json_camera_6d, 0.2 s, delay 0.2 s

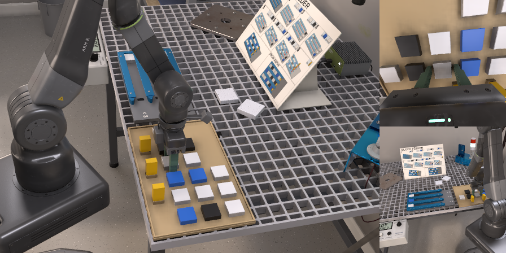R -52 91 1285, -6 77 63, 25 63 -74, 52. Camera 1771, 6 -77 -63
{"arm": {"position": [-0.052, 0.091, 1.285], "rotation": [0.967, -0.108, 0.229, 0.246, 0.625, -0.741], "gripper": 0.052}}

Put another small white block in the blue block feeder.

{"arm": {"position": [-0.052, 0.090, 1.285], "rotation": [0.967, -0.109, 0.229, 0.246, 0.625, -0.741], "gripper": 0.012}}
